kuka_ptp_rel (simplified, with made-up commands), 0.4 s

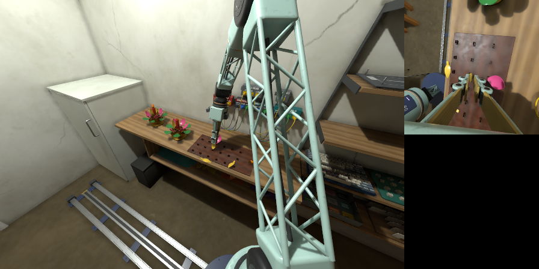R joints 15 37 103 8 50 -63, 720 -148 89, -14 15 -98, 65 -73 -20, 13. Torso joints 18. Base. Head -20 37. Camera 62 181 682, 75 -27 -60, -34 -94 0

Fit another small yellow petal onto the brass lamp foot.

PTP_REL {A1 -0.14, A2 0.42, A3 0.61, A4 0.16, A5 -1.35, A6 -0.12}
